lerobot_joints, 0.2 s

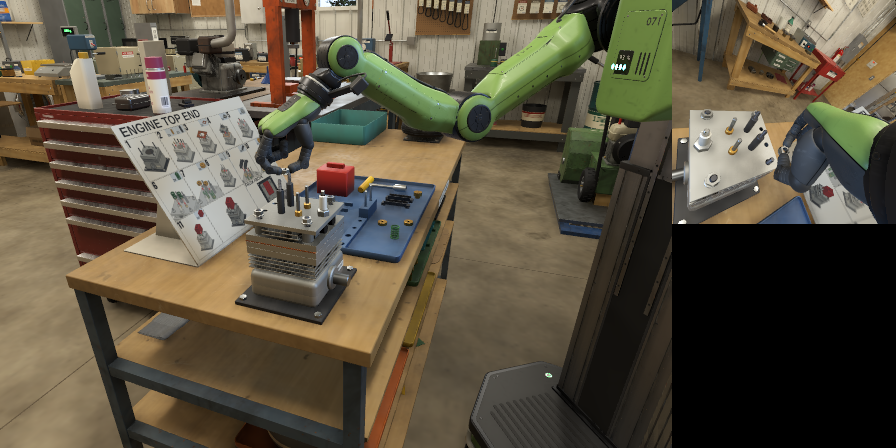R joints 54 -6 65 -80 -7, 733 -84 1011, 6 0 -100, 98 18 5, 3, tips 17 33 106, 18 59 108, 6 44 65, -10 43 57. Torso joints 716. Base. Camera 822 623 1240, -23 -88 -42, -97 25 -1
{"j1.pos": 54.3, "j2.pos": -6.2, "j3.pos": 65.1, "j4.pos": -79.7, "j5.pos": -6.7, "grip.pos": 4, "thumb_x.pos": 17.1, "thumb_y.pos": 33.1, "thumb_z.pos": 106.3, "index_x.pos": 18.2, "index_y.pos": 58.8, "index_z.pos": 108.4, "middle_x.pos": 6.4, "middle_y.pos": 44.3, "middle_z.pos": 64.8, "ring_x.pos": -10.2, "ring_y.pos": 42.6, "ring_z.pos": 57.1, "t1.pos": 716.1, "forward.pos": 0.0, "left.pos": 0.0, "turn_left.pos": 0.0}

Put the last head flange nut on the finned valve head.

{"j1.pos": 54.0, "j2.pos": -6.3, "j3.pos": 65.2, "j4.pos": -79.2, "j5.pos": -6.4, "grip.pos": 0, "thumb_x.pos": 17.2, "thumb_y.pos": 35.9, "thumb_z.pos": 104.4, "index_x.pos": 19.3, "index_y.pos": 52.8, "index_z.pos": 105.3, "middle_x.pos": 6.4, "middle_y.pos": 44.3, "middle_z.pos": 64.8, "ring_x.pos": -10.2, "ring_y.pos": 42.1, "ring_z.pos": 57.5, "t1.pos": 716.0, "forward.pos": 0.0, "left.pos": 0.0, "turn_left.pos": 0.0}
